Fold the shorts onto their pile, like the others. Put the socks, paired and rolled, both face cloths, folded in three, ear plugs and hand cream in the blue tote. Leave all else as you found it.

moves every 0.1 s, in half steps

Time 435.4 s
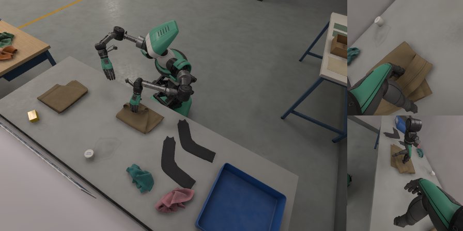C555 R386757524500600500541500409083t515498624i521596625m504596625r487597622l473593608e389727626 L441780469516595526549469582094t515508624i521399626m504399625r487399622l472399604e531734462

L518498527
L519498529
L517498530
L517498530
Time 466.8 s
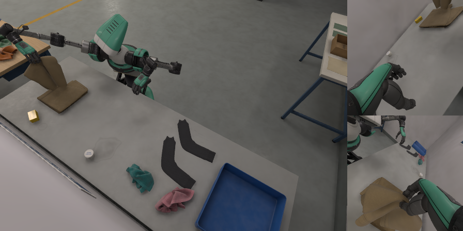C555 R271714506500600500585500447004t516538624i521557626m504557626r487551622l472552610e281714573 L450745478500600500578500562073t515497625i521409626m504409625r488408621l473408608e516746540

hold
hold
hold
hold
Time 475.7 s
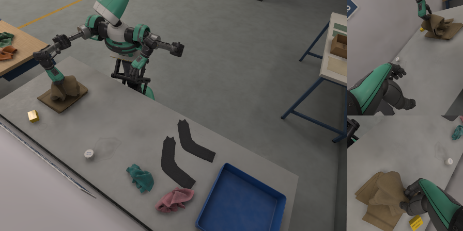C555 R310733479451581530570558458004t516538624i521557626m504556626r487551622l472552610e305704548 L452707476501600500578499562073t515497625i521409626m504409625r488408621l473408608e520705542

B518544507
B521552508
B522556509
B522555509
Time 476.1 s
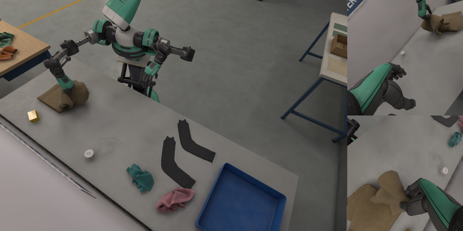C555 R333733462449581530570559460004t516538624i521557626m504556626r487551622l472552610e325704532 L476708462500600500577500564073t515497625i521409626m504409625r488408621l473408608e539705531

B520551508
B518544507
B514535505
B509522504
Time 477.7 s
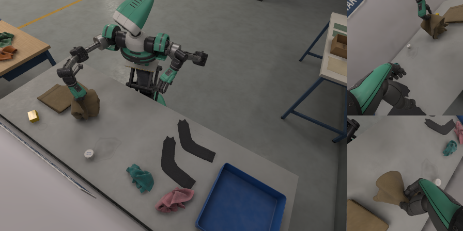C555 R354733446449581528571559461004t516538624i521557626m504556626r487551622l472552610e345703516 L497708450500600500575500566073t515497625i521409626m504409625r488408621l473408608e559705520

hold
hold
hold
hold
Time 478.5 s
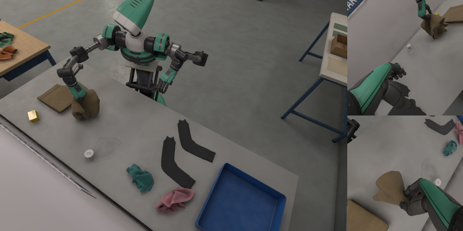C555 R354733446449581528571559461004t516538624i521557626m504556626r487551622l472552610e345703516 L497708450500600500575500566073t515497625i521409626m504409625r488408621l473408608e559705520

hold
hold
R507488502496500495500
R514478501495500491500e494490505
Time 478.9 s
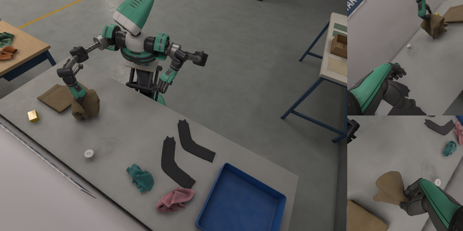C555 R354732446450582527572557461004t516538624i521557626m504556626r487551622l472552610e344704516 L497708450500600500575500566073t515497625i521409626m504409625r488408621l473408608e559705520

R518472500494502487500e492482509
R523468499491502484500
R526464499489502481500
R528466500489502481500
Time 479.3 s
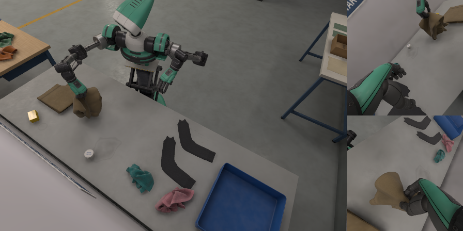C555 R360726445460589522577546456004t516538624i521557626m504557626r487551622l472552610e343701518 L497708450500600500575500566073t515497625i521409626m504409625r488408621l473408608e559705520

R531468500489502481500
R533472499489502481500
R531480497490502482500
R530486495491500484500
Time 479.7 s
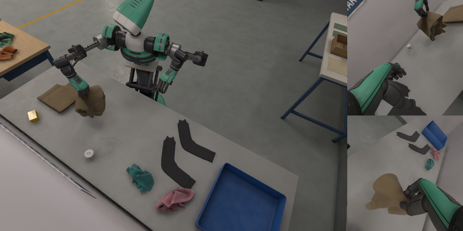C555 R367721444473595515582531452004t516538624i521557626m504557626r487551622l472552610e341702519 L497708450500600500575500566073t515497625i521409626m504409625r488408621l473408608e559705520

R532492494491500484500
R535494494491502484500
R539496493491502486500
R542498491493502488500
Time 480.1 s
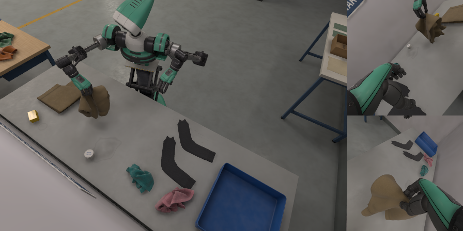C555 R375720443484598509585518450004t516539624i521558626m504557626r487551622l472552610e341705519 L497708450500600500575500566073t515497625i521409626m504409625r488408621l473408608e559705520

R543498490493500488500
R542498491491500486500
R538498492493500488500
R530496493493502488500
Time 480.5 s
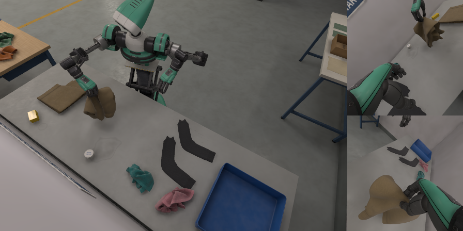C555 R384720440493600504586508449003t516539624i521558626m504557626r487551622l472552610e342708518 L497708450500600500575500566073t515497625i521409626m504409625r488408621l473408608e559705520

R523498496494502490500
R514498498495500491500
R504502499495500491500
R498508501495500491500
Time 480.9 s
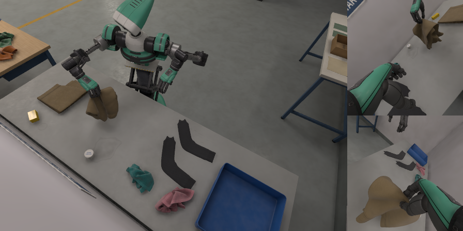C555 R388720439500600500586500448003t516539624i521558626m504557626r487551622l472552610e342711518 L497708450500600500575500566073t515497625i521409626m504409625r488408621l473408608e559705520

R495516504495500491500
R491520505495500491500
R491524505496500493500
R492524506496500493500
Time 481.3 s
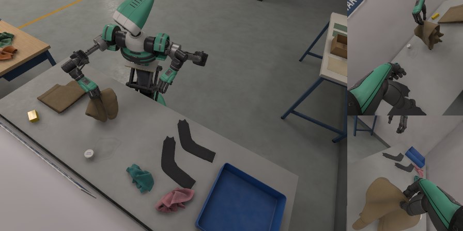C555 R386725440506600496585493448003t516539624i521558626m504557626r487551622l472552610e339716521 L497708450500600500575500566073t515497625i521409626m504409625r488408621l473408608e559705520

R495520504
R495514504497500497500
R497506503
R498502501
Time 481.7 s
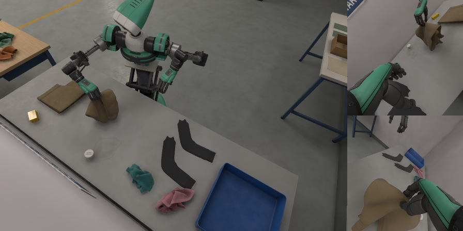C555 R386729440509599494585490448003t516539624i521558626m504557626r487551622l472552610e337719524 L497708450500600500575500566073t515497625i521409626m504409625r488408621l473408608e559705520

hold
hold
hold
hold
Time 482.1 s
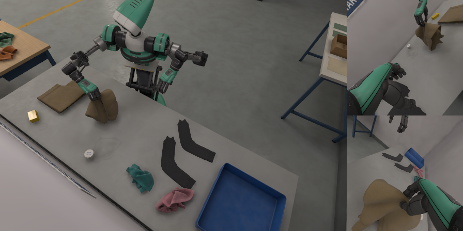C555 R386729440509599495585490448003t516539624i521558626m504557626r487551622l472552610e337719524 L497708450500600500575500566073t515497625i521409626m504409625r488408621l473408608e559705520

hold
hold
R491504508497500497500
R482512513496500495500
R472520516496500493500
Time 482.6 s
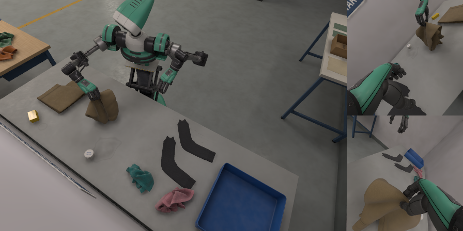C555 R384730441510599493585487448003t516539624i521558626m504557626r487551622l472552610e335721526 L497708450500600500575500566073t515497625i521409626m504409625r488408621l473408608e559705520

R467526520495500491500
R461530522494500490500
R461532522493500488500
R460532524494500487500
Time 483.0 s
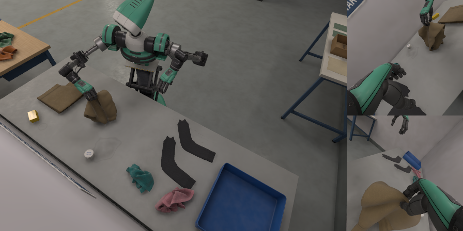C555 R376737446518598488584479449003t516539624i521558626m504557626r487551622l472552610e329727535 L497708450500600500575500566073t515497625i521409626m504409625r488408621l473408608e559705520

R458534525495500488500
R460534524494500490500
R461534522494500490500
R461534522495500491500e482512544
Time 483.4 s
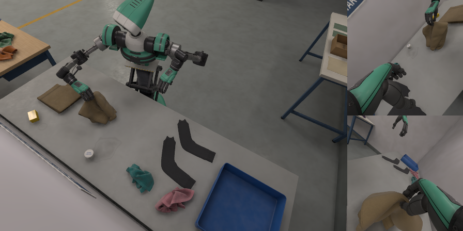C555 R368744451526595484581470450003t516539624i521558626m504557626r487551622l472552610e325733545 L497708450500600500575500566073t515497625i521409626m504409625r488408621l473408608e559705520

R461534522495500491500
R460534524494498490500
R457536523494500490500
R457538523494500490500
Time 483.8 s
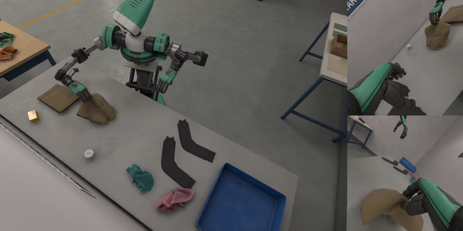C555 R359752456532592480579462452003t516539624i521558626m504557626r487551622l472552610e322736554 L497708450500600500575500566073t515497625i521409626m504409625r488408621l473408608e559705520

R457538523495500491500
R460536524495500491500
R463534521495500491500
R466530518495500491500
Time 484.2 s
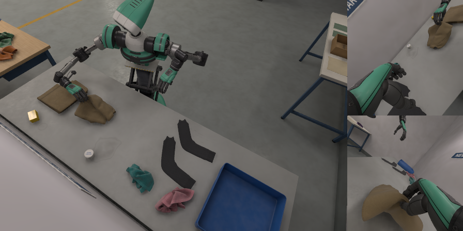C555 R351760461539589476576454454003t516539624i521558626m504557626r487551622l472552610e322739562 L497708450500600500575500566073t515497625i521409626m504409625r488408621l473408608e559705520

R470526517496500493500
R478520514498498494500
R485514510
R493508504499500498500
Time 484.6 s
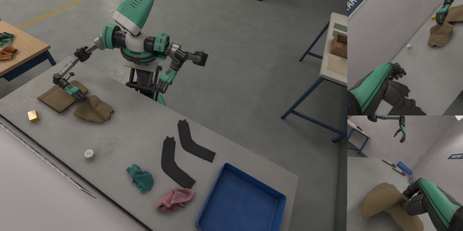C555 R346765464543587474574450455003t516539624i521558626m504557626r487551622l472552610e322740564 L497708450500600500575500566073t515497625i521409626m504409625r488408621l473408608e559705520

R497502503
hold
hold
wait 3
R502500499
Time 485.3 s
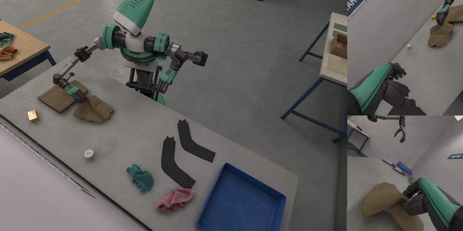C555 R345765464543587474574450455003t516539624i521558626m504557626r487551622l472552610e322741565 L497708450500600500575500566073t515497625i521409626m504409625r488408621l473408608e559705520

hold
hold
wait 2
R490510506
R481524511e496498508
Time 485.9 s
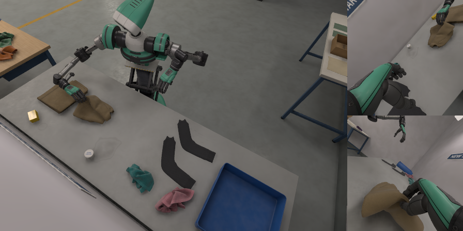C555 R345766464543587474574450455003t516539624i521558626m504557626r487551622l472552610e322741565 L497708450500600500575500566073t515497625i521409626m504409625r488408621l473408608e559705520

R475534513
R473536515
R475536513
R479534512
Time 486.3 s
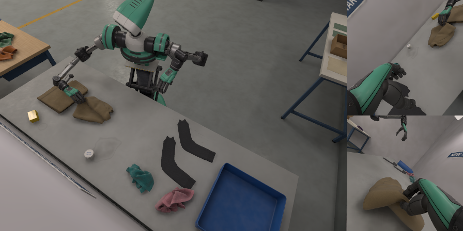C555 R339774467543587474574450455003t516539624i521558626m504557626r487551622l472552610e322742566 L497708450500600500575500566073t515497625i521409626m504409625r488408621l473408608e559705520

R486528509501500504500
R491524505504500507500
R494524502507500512500
R496520501509500514500
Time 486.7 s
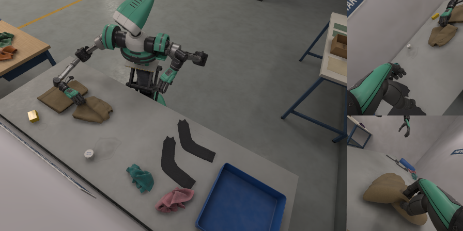C555 R337780469539589477576455454003t516539624i521558626m504557626r487551622l472552610e322742566 L497708450500600500575500566073t515497625i521409626m504409625r488408621l473408608e559705520

R498514501507500512500
R498510501506502510500
hold
R500502500
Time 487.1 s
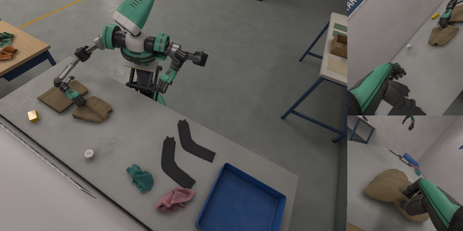C555 R336782469532593480579463452003t516539624i521558626m504557626r487551622l472552610e322741566 L497708450500600500575500566073t515497625i521409626m504409625r488408621l473408608e559705520

hold
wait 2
R500500500501500502500t501516494 L494502502500502500500
R500498500503500503500t501511496i499491497m500496498r500501500l500502500 L490502503
R498498501501500504500t500502499i500497498m500500499r500506500l499507500 L483504504500504500500
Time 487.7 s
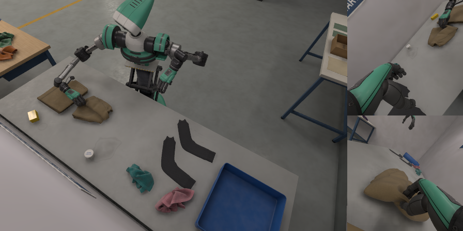C555 R336783469531593481579464451004t516539624i521558626m504557626r487551622l472552610e322741566 L496708450500600500576500566073t515497625i521409626m504409625r488408621l473408608e559705519

R498498501502500506500t499497500i500500499m500501499r500508500l500508500 L478506505500506500500
R500498500504500505500t499493500i500504499m500505499r500510500l500510500 L474508506500508500500
R502496499504500505500t499496500i500502499m500502499r500504500l501505500 L472510508500508500500
R500498500504500507500t500492500i500507500m500506500r500506500l500507500 L468510509500508500500
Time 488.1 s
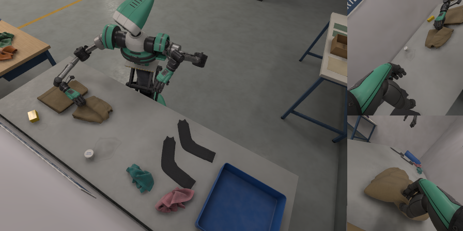C555 R336782469528595483581468450013t515533624i521561625m504561625r487561622l472563610e321740566 L490710451500600500579500561073t515497625i521409626m504409625r488408621l473408608e558706517

R500498500504500507500t500496500i500504500m500503500r500503500l500504500 L465510508500510500500
R501496502505500506500t500495500i500506500m500506500r500506500l500506500 L461512509500510500500
R501496502504500507500t500498500i500502500m500503500 L458514509500510500500
R502496499504500507500t500495500i500505500m500505500r500506500l500505500 L457514510501512502500
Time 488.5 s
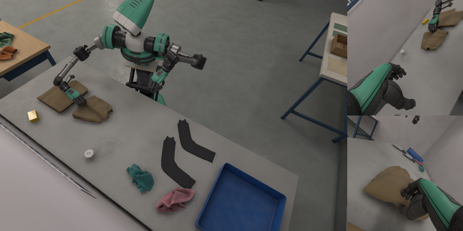C555 R336782469522596486582474450024t515527624i521567625m504567625r487567622l473569610e321739566 L482712453501600500583499556073t515497625i521409626m504409625r488408621l473408608e556707514

R502496499504500507500t500497500i500503500m500503500r500503500 L457514510500512503500
R500496500505500506500t500495500i500505500m500505500r500505500l500505500 L455514509498512501500
R500496500505500506500t500497500i500503500m500503500r500503500l500503500 L454514510500514500500
R500494500504500507500t500495500i500505500m500505500r500505500l500505500 L452514512500514500500
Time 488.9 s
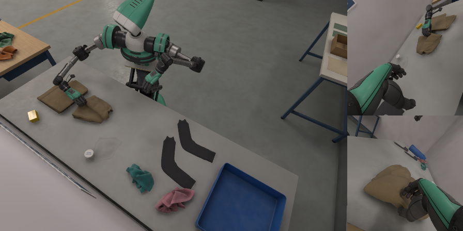C555 R336781469517598490584480449034t515522624i521572625m504572625r487572622l473574610e320738565 L472716456500600500588500547073t515497625i521409626m504409625r488408621l473408608e552710508

R501494502502500506500t500497500i500503500m500502500r500503500l500503500 L452514512500512500500
R501492502502500506500t500495500i500504500m500504500r500504500l500504500 L449516511500514500500
R502490499501500507500t500497500 L447516511500516500500e477506472
R500486497501500507500t500496500i500503500m500504500r500503500l500503500 L442520512500516500500
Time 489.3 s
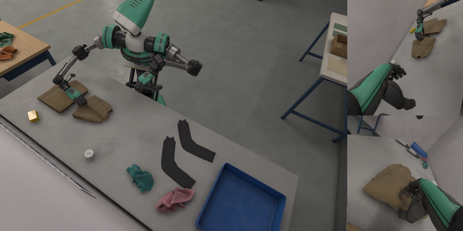C555 R336780469513599491584485449043t515518624i521576625m504576625r487577622l473579610e320736564 L461719458500600500593500537073t515497625i521409626m504409625r488408621l473408608e547712502

R500482497500500506500 L437520512498518501500
R500476497500500506500t500497500i500503500m500503500r500503500l500503499 L432522513498520501500
R499474496499500508500 L428522514501520502500
R499474493499500508500t501497500i500503500m500502500r501503500l500503500 L425524513501522502500
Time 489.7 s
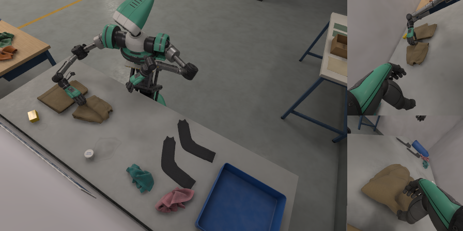C555 R336775468507599491585489449050t514515624i521579625m504579625r487580622l473582609e319734564 L447724461500600500597500524073t515497625i521409626m504409625r488408621l473408608e538715494

R499474493500500506500m500502500 L425526513500522500500
R499474493500500506500t500497500i500503500m500503500r500503500l500502500e496484493 L424526515500522500500
R499474493501502507500l500502500 L424524515498522501500
R499476493500502506500t500497500i500503500m500503500r500503500l500503500 L426524515498522501500
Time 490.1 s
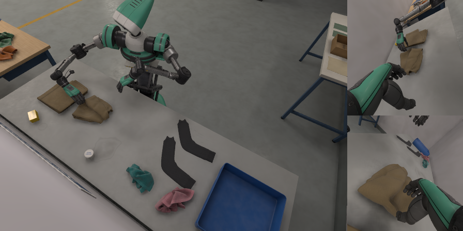C555 R335769466502600491585493448056t515512624i521582625m504582625r487583622l473585609e318732562 L430729464500600500600500507073t515497625i521409626m504409625r488408621l473408608e526718487

R499482493500500506500 L429524512498520501500
R498486491t500497500i500503500m500503500r500503500l500502500 L434522511498518501500
R498492491501500504500 L437520512500518500500r500501500l500499500
R498496488498500504500m500501500 L441520513500518500500i500501500m500501500
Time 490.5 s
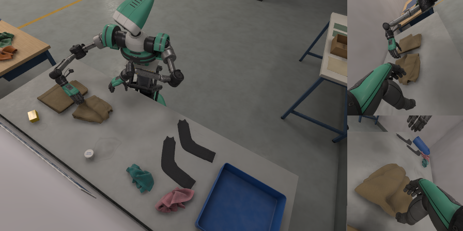C555 R335766464499600491585496448062t515509624i521585625m504585625r488586622l472588609e319731560 L415735467501600500600499492073t515497625i521409626m504409625r488408621l473408608e513721482

R497498487497500503500 L441520513500518503500i500499500r500501500
R496498485497500503500 L441520513500516503500t500495500i500502500m500501500
R496498483497500503500 L441520513500516500500t500499500m500502500r500501500l500501500e448500491
R495498481497500503500 L441520513500516500500t500497500
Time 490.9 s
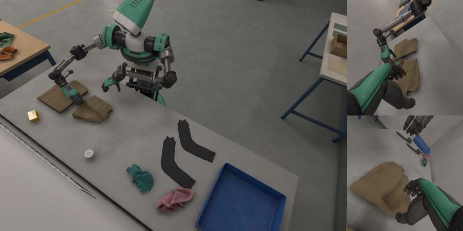C555 R334766461497599489586497448062t515508624i521586625m504586625r487586622l472588609e319731557 L402739470500600500598500479069t515494625i521411625m504410625r488409621l473408608e501722480

R493500480497500503500 L441522513498516501500t500501500r500502500
R495498478497500503500 L441522513498516501500
R495500478497500503500 L443520514500516500500l500501501
R495498478497500503500 L446518514500516500500i500501500m500501500l500503501
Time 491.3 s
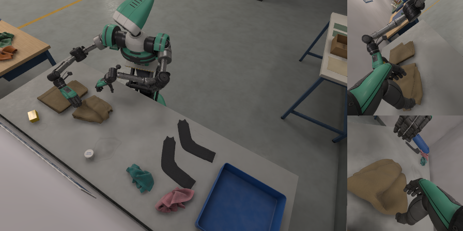C555 R332766456495599487586497449062t515508624i521586625m504586625r487586622l472588609e321732553 L390744472500600500595500468069t515495625i521411625m504411625r488411621l473409608e489723480

R493498477497502503500t500499500m500501500r500501500l500501500 L448518513498516501500i500499500m500501500r500501500l500501501
R493498477497502503500 L452518512498514501500t500496500i500502500m500501500
R493500480497500503500 L457516510500512500500t500499500m500501500
R496500483 L464512510500510500500t500497500m500501500l500501500
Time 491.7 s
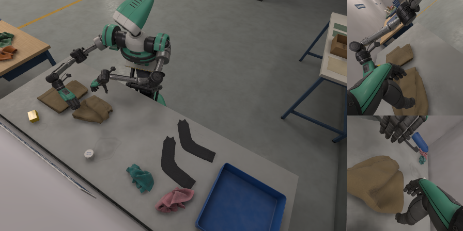C555 R331766451493599485585498448063t515507624i521586625m504586625r487587622l472589609e323732549 L379748475501600500591499458066t515493625i521413625m504412625r488412621l472410609e477723481

R496498485498500501500i500501500 L470510507500508503500t500500499m500501500r500501500
R498498488498500501500 L478508505500506503500t500496500i500502500m500501500
R498498491 L484506506500504500500t500501500i500501500
L491502502
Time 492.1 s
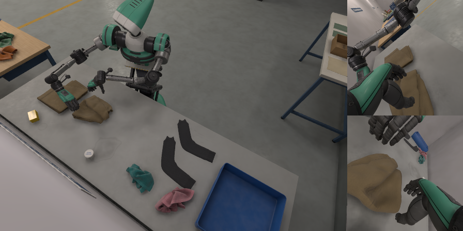C555 R330766449493599484586498448064t515507624i521586625m504586625r487587622l472589609e324732546 L374750476500600500588500453062t515491624i521414625m504413625r488413621l472411609e472723483

R499500498 Li500499500
L500498500498500501500
hold
Rt500499500i500501500m500501500r500501500l500501500 L498502501t500501500
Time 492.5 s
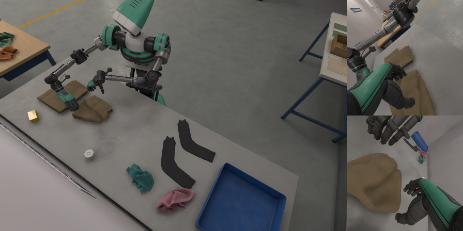C555 R330766448493598484585498448064t515507624i521586625m504586625r487587622l472589609e324732546 L373750476500600500588500453065t515493624i521413625m504413625r488413621l472411609e471723483

R500500500500496500500 L490508506
R498500501500492500500t500498500i500501500m500501500r500501500 L476514512499502498500t500501500i500499500m500499500r500499500e481494505
R499502498500488497500 L467520517t500501500e474486506
R499504498500486497500i500501500m500501500r500501500l500502499 L463526521500502497500t500502500i500498500m500498500r500498500l501501501e470482507
